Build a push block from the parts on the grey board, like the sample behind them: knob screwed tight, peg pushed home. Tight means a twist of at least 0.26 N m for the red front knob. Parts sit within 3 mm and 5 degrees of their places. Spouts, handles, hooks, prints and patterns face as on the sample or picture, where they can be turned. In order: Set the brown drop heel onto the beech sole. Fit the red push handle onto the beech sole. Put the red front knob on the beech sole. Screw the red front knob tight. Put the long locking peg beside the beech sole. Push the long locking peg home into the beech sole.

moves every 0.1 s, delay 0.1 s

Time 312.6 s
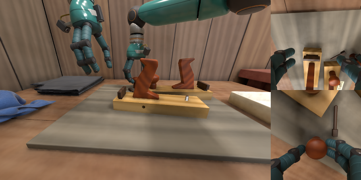C520 R501525357500600501416500446039t500471645i512527646m488527647e561467311 L475506321520598497515500599084t500551646i512450647m488450646e398451286 E495520

Rt500504499i500497499m500496499
Rt500514496i500490497m500489497
Rt500524491i500483494m500482494
Rt500527489i500481493m500480492
Rt500527489i500479493m500479492
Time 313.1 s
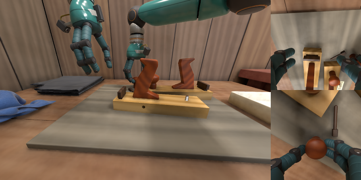C520 R501525357500600501416500446033t500474645i512524646m488524647e561467311 L475506321520598497515500599084t500551646i512450647m488450646e398451286 E495520

Rt500526490
Rm500479493
hold
R500499500 L501501499
R500493500 L507506497
R500486500 L515512494
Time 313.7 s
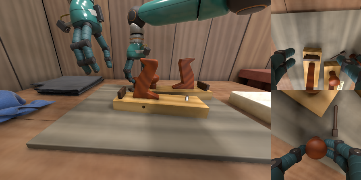C520 R501525357500600501416500446033t500474645i512524646m488524646e561467311 L475506321520598497515500599084t500551646i512450647m488450646e398451286 E495520

R500482500 L525519491
R500484499 L531523488500501501500
R500490500 L528521490
R500496500 L520515493
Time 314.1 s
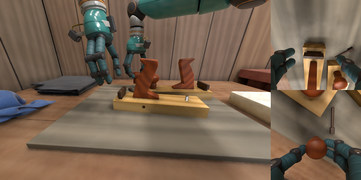C520 R501519357500600501416500446033t500474645i512524646m488524646e560464311 L485513318520598497516500599084t500551646i512450647m488450646e405454290 E495520

L510508496
hold
L500500500
hold
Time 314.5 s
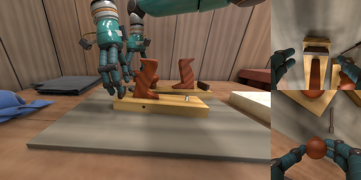C520 R501518357500600501416500446033t500474645i512524646m488524646e560463311 L490517316520598497516500599084t500551646i512450647m488450646e409456292 E495520

L500501500
L502508500
L504516500500500499500
L504520500
L504520500e503507502
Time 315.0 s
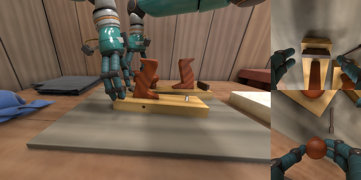C520 R501518357500600501416500446033t500474645i512524646m488524646e560463311 L491522316520598497516499599084t500551646i512450647m488450646e409458293 E495520

L504518500
L504515500
L502510499
hold
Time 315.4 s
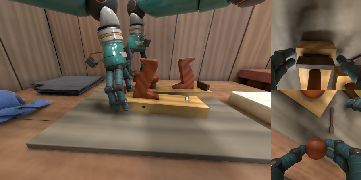C520 R501518357500600501416500446033t500474645i512524646m488524646e560463311 L493529316520598497516500599084t500551646i512450647m488450646e411462294 E495520

L500500500
Lt500496500i500504500m500505500
Lt500495500i500505500
Lm500506500
Li500505500m500506500
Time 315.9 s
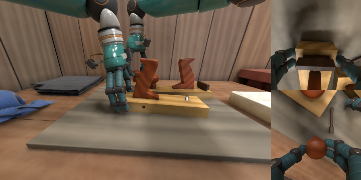C520 R501518357500600501416500446033t500474645i512524646m488524646e560463310 L493529316520598497516499599077t500548646i512453647m488454646e411462294 E495520

Lt500498500i500505500m500505500
Li500505500m500505500
Lt500498500i500505500m500505500
Lt500497500i500505500m500505500
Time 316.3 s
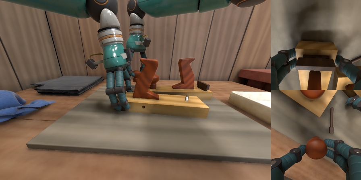C520 R501518357500600501416500446033t500474645i512524646m488524646e560463311 L493529316520598497516499599071t500546646i512458647m488458646e411462294 E495520

Lt500496500i500505500m500499500
Lt500496500i500505500
Li500503500m500504500
Lt500485498i500512498m500513499
Lt500474495i500520496m500521497
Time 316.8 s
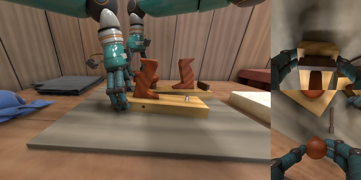C520 R501518357500600501416500446033t500474645i512524646m488524646e560463310 L493529316520598497516499599066t500544646i512461647m488460646e411462294 E495520

Lt500471494i500522496m500522496
Lt500470493i500523495m500523495
hold
Li500523495
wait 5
L499499500
L492499501
L484500503
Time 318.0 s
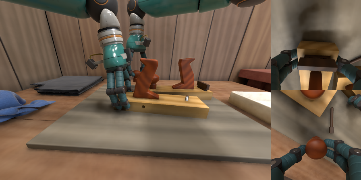C520 R501518357500600501416500446033t500474645i512524646m488524646e560463310 L493529316520598497516500599062t500542645i512463646m488462646e411462294 E495520

L479500504
L477500504
L476500503
L477500503
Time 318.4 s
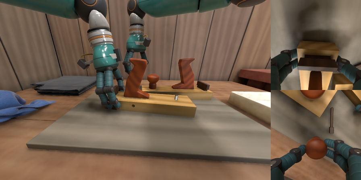C520 R501518357500600501416500446033t500474645i512524646m488524646e560463311 L485530317520598497516499599062t500542645i512463646m488462646e404462291 E495520

L479500503
L481500503
L488500502
hold
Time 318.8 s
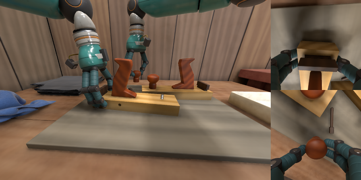C520 R501518357500600501416500446033t500474645i512524646m488524646e560463311 L476530319520598497516500599062t500542645i512463646m488462646e398462287 E495520

hold
hold
R502495493500496500500
R503489484500492500500e514491499
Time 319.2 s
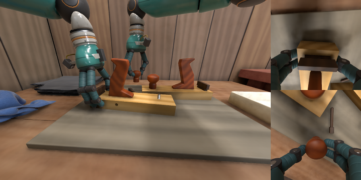C520 R501518357500600501416500445033t500474645i512524646m488524646e561463310 L475530319520598497516500599062t500542645i512463646m488462646e397462286 E495520

R505482474500487500500
R506477467500483500500
R507472462499481500500 L500500500
R508470460499482500500
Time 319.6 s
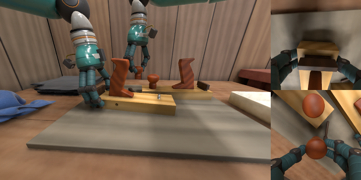C520 R502511347499600501427500432033t500474645i512524646m488524646e568459310 L475530319520598497516500599062t500542645i512463646m488462646e397462286 E495520

R511482460500482500500
R514496461500481500500e524495494
R517506463499480500500
R517509464499480500500
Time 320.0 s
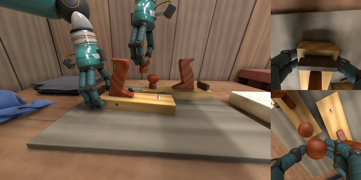C520 R507504330499600501449501414033t500474645i512524646m488524646e579456307 L475530319520598497516500599062t500542645i512463646m488462646e397462286 E495520

R517512464499481499500
R516513467499483499500
R511516476499487500500
R507517486499492500500
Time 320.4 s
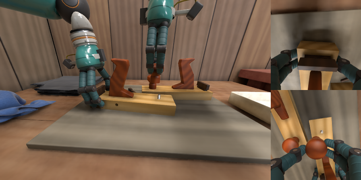C520 R514508315500600500475500403033t500474645i512524646m488524646e589458304 L475530319520598497516500599062t500542645i512463646m488462646e397462286 E495520

R503512494
hold
R500500500500500500500
hold
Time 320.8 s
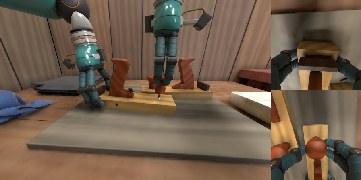C520 R516513311500600499482499402033t500474645i512524646m488524646e591461303 L475530319520598497516500599062t500542645i512463646m488462646e397462286 E495520

R500500500
R499504500500500501500
R499508500
R500509500
R500508500
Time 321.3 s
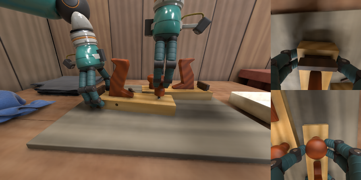C520 R516515311499600500482499402033t500474645i512524646m488524646e591462303 L475530319520598497516500599062t500542645i512463646m488462646e397462286 E495520

R500505500
hold
hold
R500501500500521500500e499497500
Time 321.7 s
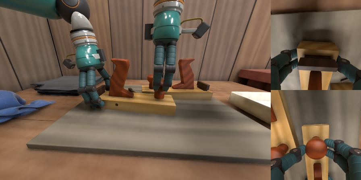C520 R516517311499600499482499402033t500474645i512524646m488524646e591463303 L475530319520598497516500599062t500542645i512463646m488462646e397462286 E495520

R500501500500543500500
R501501499500552500500
R501501499499552500500
R501501499499553500500e501495499
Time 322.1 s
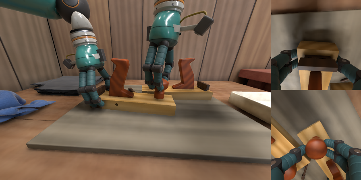C520 R516517311499600500430499428033t500474645i512524646m488524646e592462303 L475530319520598497516500599062t500542645i512463646m488462646e397462286 E495520

R501501499499553500500
R501500499499553499500
R500500499499553499500
R500501499500553500500
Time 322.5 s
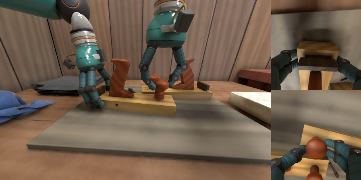C520 R516517310499600499400499498033t500474645i512524646m488524646e592461303 L475530319520598497516500599062t500542645i512463646m488462646e397462286 E495520

R500500498500553500500e502495499
R500500499499553500500
R499500499499553500500
R499500499499552500500
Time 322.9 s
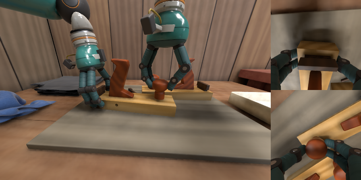C520 R516517310499600499428500569033t500474645i512524646m488524646e592460303 L475530319520598497516500599062t500542645i512463646m488462646e397462286 E495520

R499500499499553499500
R499500500499553499500e500494500
R499500500500553500500
R499500500500553500500
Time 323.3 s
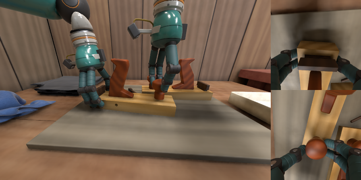C520 R516517310499600499507501600033t500474645i512524646m488524646e592458303 L475530319520598497517500599062t500542645i512463646m488462646e397462286 E495520

R498500500499552500500
R498500500499553500500
R498500501499553500500t500520493i500484495m500484495e499495500
R499500501499553500500t500507498i500494499m500494499
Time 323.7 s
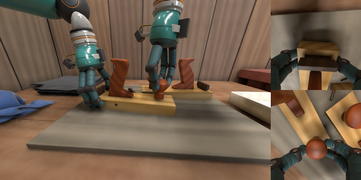C520 R515517310499600499568501573033t500474645i512524646m488524646e591457303 L474530319520598497517500599062t500542645i512463646m488462646e397462286 E495520

R499500501499549500500t500499500i500501500m500501500
R499500500500531500500t500498500i500502500m500502500
Rt500497500i500503500m500503500
R500501500500502501500t500496500i500503500m500503500
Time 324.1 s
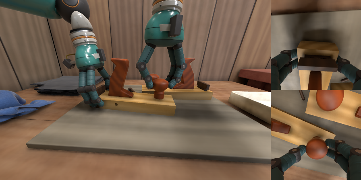C520 R515517310499600500597501525038t500472645i512527646m488527647e591456303 L474529319520598497516500599062t500542645i512463646m488462646e397462286 E495520

Rt500498500
R500500500t500499500i500502500
R500500500500496500500i500501500
R500500499500477500500
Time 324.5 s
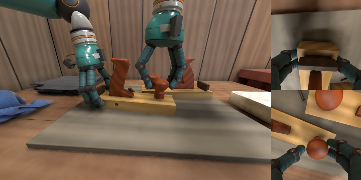C520 R515517310498600499597502525043t500470645i512530646m488530647e591456303 L475529319520598497516500599062t500542645i512463646m488462646e397462286 E495520

R500500499501456500500
R501500499501446500500e500501500
R501500499501445500500i500499500
R501500500501444500500
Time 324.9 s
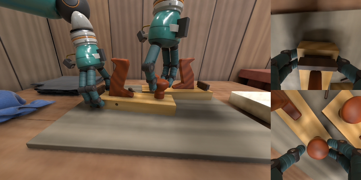C520 R515517310498600500555501583043t500470645i512530646m488530647e591457303 L475529319520598497516500599062t500542645i512463646m488462646e397462286 E495520

R501500500500444500500
R501500500500444500500e500502500
R501500500501444501500
R501500500501445501500
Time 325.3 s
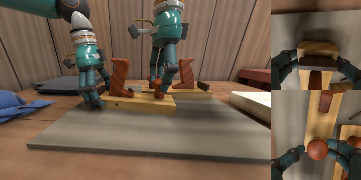C520 R516517310498600500476500597043t500470645i512530646m488530647e592459303 L475530319520598497516500599062t500542645i512463646m488462646e397462286 E495520

R501500500501444500500
R501500501501444500500e500501500
R501500501501444500500
R501500501501444500500t500499500i500501500m500501500
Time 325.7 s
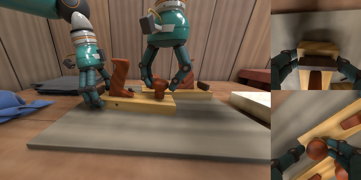C520 R516517310498600500412498548043t500470645i512530646m488530647e592460303 L475530319520598497516500599062t500542645i512463646m488462646e397462286 E495520

R500500501501444500500
R500500501500444500500e501501500
R500500501500444500500t500499501i500501500
R499500501501445500500
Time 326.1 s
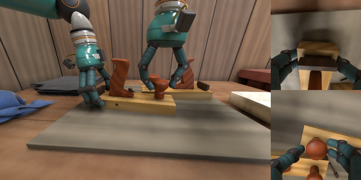C520 R516517310498600499405498468045t500469645i512530646m488531647e592461303 L475530319520598497516500599062t500542645i512463646m488462646e397462286 E495520

R499501501501445500500
R499500501501444500500
R500500501501444501500e499501500
R499500500501444501500
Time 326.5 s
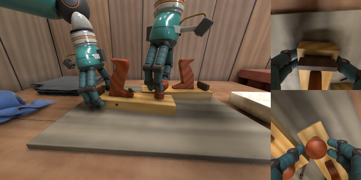C520 R516517311498600499450499413046t500468646i512531646m488531647e592463303 L475530319520598497516500599062t500542645i512463646m488462646e397462286 E495520

R499500500501444500500
R499500500501444500500
R499500500501444500500e500499500
R499500500501444500500
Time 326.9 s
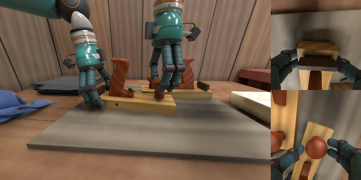C520 R515517311498600499529500404046t500468646i512531646m488531647e592464303 L475530319520598497516500599062t500542645i512463646m488462646e397462286 E495520

R499499499501444500500t500505500i500496500m500495500
R499500499500445500500t500506500i500495500
R500500499500448500500t500506500m500495500
R500501499500467500500t500506500i500500501m500495500
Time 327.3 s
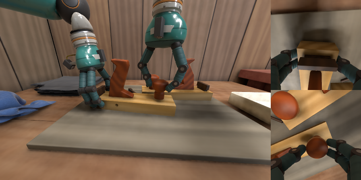C520 R515517310499600499590501456038t500472646i512528647m488527647e591465304 L475530319520598497516500599062t500542645i512463646m488462646e397462286 E495520

R500500500t500505498i500496499m500497499
R500500500500498500500t500515495i500488497m500489497
Rt500523490i500480494m500482494
R500500500500504500500t500519493i500484496m500486496
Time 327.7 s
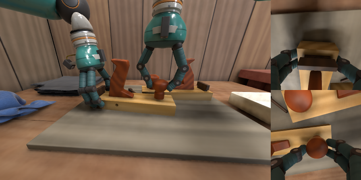C520 R515518310499600499597501475034t500475645i512527646m488525646e591465304 L475530319520598497516500599062t500542645i512463646m488462646e397462286 E495520

R500500501500523500500i500484496m500485496e500497500
R500500501500544500500
R501500501500554500500
R501500501500555499500t500520492i500483495e500495500
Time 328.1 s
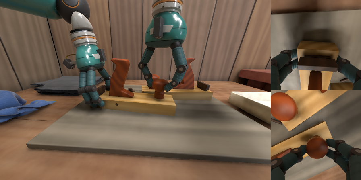C520 R515517311498600499577501436033t500475645i512527646m488525646e591464304 L475530319520598497516500599062t500542645i512463646m488462646e397462286 E495520

R501500500500555499500t500523491i500481494m500483494
R501499500500556499500t500525490i500479494m500481494
R502499500499556500500t500526489i500478493m500480493
R502500500499556500500
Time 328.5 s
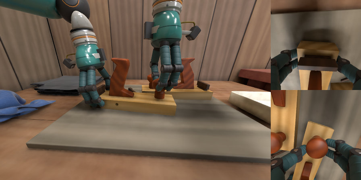C520 R515517311499600499496499400033t500476645i512527646m488525646e591463304 L475529319520598497516500599062t500542645i512463646m488462646e397462287 E495520

R502500499500556499500e501495499
R501499499499556499500
R501499499499556499500
R501500499499556499500
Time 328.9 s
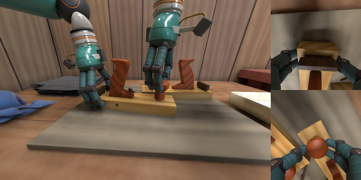C520 R516518311499600499431499428033t500476645i512527646m488525646e591462303 L475530319520598497516500599062t500542645i512463646m488462646e397462286 E495520

R501499499500556499500e502494499
R500499498500556500500
R500499498499555500500
R500500498499556499500
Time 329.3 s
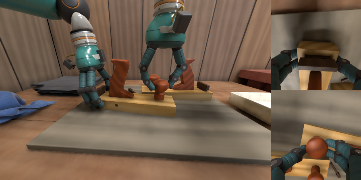C520 R516518310499600499400499502033t500476645i512527646m488525646e592461303 L475530319520598497517500599062t500542645i512463646m488462646e397462286 E495520

R499499499499556499500e500495500
R499499499500556500500
R499499499500556500500
R498499499499556499500
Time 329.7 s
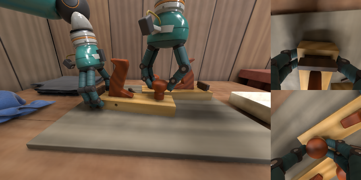C520 R516518310499600498434500575033t500476645i512527646m488524646e592459303 L474530319520598497517500599062t500542645i512463646m488462646e397462286 E495520

R498499500499555499500e499494500
R498500500499555499500
R498500500500556500500
R498500500499556500500
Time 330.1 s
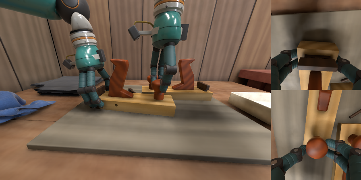C520 R516518310499600498510502600033t500476645i512527646m488524646e592458303 L474530319520598497516500599062t500542645i512463646m488462646e397462286 E495520

R497499500499556500500e499495500
R497499501499556499500t500520493i500483495m500485496
R498499501500555500500t500507498i500494499m500495499
R498499501500552500500t500499500i500501500m500501500
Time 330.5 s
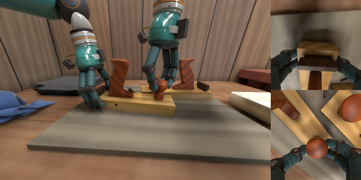C520 R515518310499600499585502552033t500475645i512527647m488525646e591456303 L474530319520598497516500599062t500542645i512463646m488462646e397462286 E495520

R499499501499533500500t500498500i500502500m500502500
R499499501499512500500t500497500i500503500m500503500
R500500500500502500500t500496500i500503500m500503500
Ri500503500
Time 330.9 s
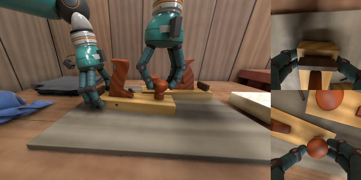C520 R515517310498600499597502525039t500473645i512530647m488528647e591456303 L475530319520598497516500599062t500542645i512463646m488462646e397462286 E495520

Rm500502500
R500500500t500498500i500499500
R500500500500492500500t500498500i500499500
R500500499500471501500e500500500
R501500499500452501500
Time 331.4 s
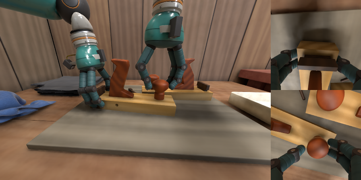C520 R515517310498600499594502535045t500469645i512531647m488531647e591456303 L475530319520598497516500599062t500542645i512463646m488462646e397462286 E495520

R501500499501445500500
R501499500501444501500e499502500
R501500500501444501500
R501500500501444501500
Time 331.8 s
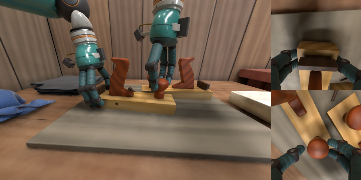C520 R515517310498600499541502591045t500468645i512531647m488531647e592457303 L475529319520598497516500599062t500542645i512463646m488462646e397462287 E495520

R501501500501445500500
R501500500501444500500e500501500
R501500500501444500500
R501500500501444500500
